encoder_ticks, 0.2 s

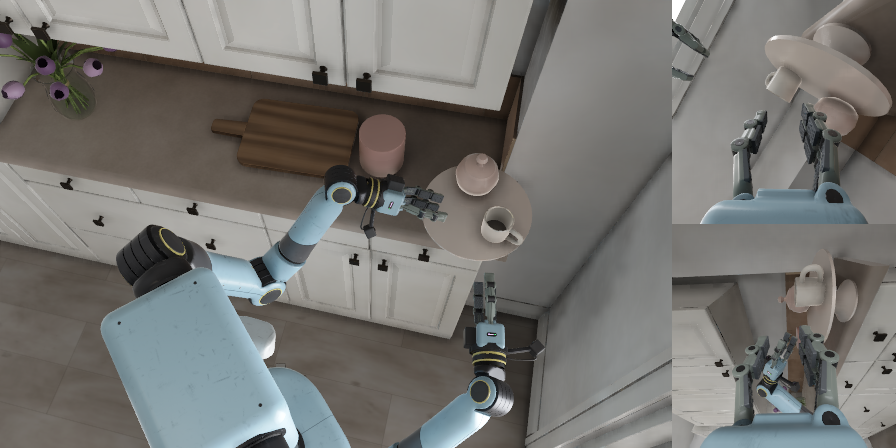R joints 21 6 106 73 -59 -139, 583 -88 1082, 59 81 0, 0 0 -100, 40. L joints 27 -3 115 32 -78 7, 602 103 1078, 75 -55 -36, 35 80 -49, 45. Torso joints 440. Camera 128 -356 2261, 20 41 -89, 85 -52 -5
2289,2120,3250,2881,1371,468,40,2350,2017,3355,2414,1162,2129,45,440

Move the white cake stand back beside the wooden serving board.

2286,2119,3243,2882,1372,463,40,2315,2019,3336,2423,1201,2103,45,464
